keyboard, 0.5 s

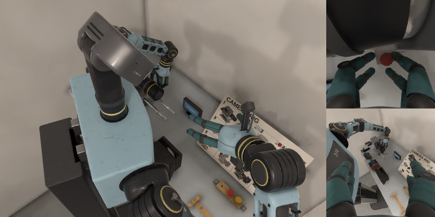R 135 525 366, -27 54 80, 96 21 18, 112, tips 19 -66 131, 19 66 131, -19 66 131, -19 -66 131. L -29 1008 967, -28 95 -15, -49 0 87, 29, tips 20 27 133, 19 -18 131, -19 -20 131, -19 18 131. Base. Camera 1113, 0 78 62, 100 0 0

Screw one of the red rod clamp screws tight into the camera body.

R> d4 f1 L> a18 w33 x11 thumb 0 -2 0 middle 0 2 -1 B 1 0 -0.2
